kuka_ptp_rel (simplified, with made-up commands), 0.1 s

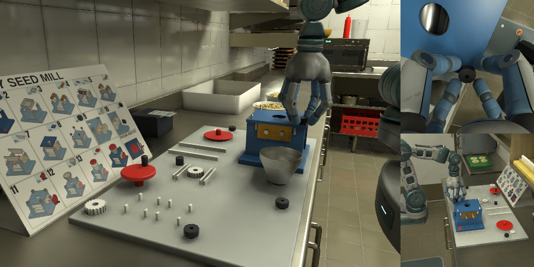R joints 70 -83 -15 130 0 66 -140, 353 -100 1003, 0 0 -100, -89 45 0, 33, tips 0 -25 157, 26 0 157, 0 26 158, -25 0 157. Torso joints 575. Base. Camera 308 717 1199, 35 -89 -30, -93 -37 1

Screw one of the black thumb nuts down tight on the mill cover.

PTP_REL {A1 0.02, A2 -0.03, A3 -0.06, A4 0.03, A5 0.01, A6 0.01, A7 0.01}
GRIP(32.8)
